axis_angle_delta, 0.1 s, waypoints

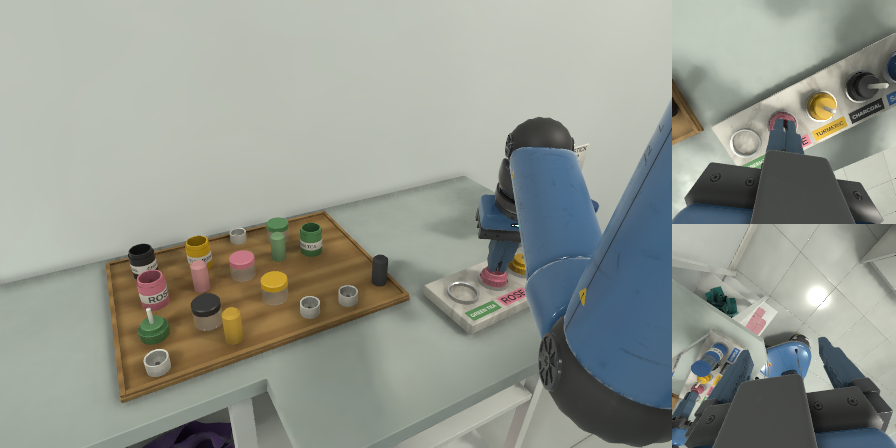R 636 -213 206, 0 0 -100, -17 -99 0, 94. L 500 175 63, 25 -2 -97, -5 -100 1, 4. Base. Camera -103 397 475, 86 6 -51, 8 -100 1

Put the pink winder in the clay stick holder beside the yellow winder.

right position: 0.0 0.1 0.0; rotation: -0.07 0.02 1.00 0.7
left position: 0.0 0.0 -0.1; rotation: 0.48 0.52 0.71 0.7; gripper: 1.8
base: 0.0 -0.1 0.0
